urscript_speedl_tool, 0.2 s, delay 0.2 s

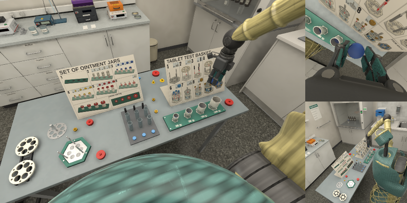R 350 523 579, 0 100 0, 77 0 64, 44. Base. Head -20 51. Camera 1602, 0 78 63, 100 0 0

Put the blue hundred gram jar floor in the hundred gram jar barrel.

speedl(in_tool([-0.061, -0.008, 0.114, 0.04, -0.02, 0.03]), a=5)
rq_move(177)
set_base([0.000, 0.000, 0.00])
set_head([0.00, 0.00])
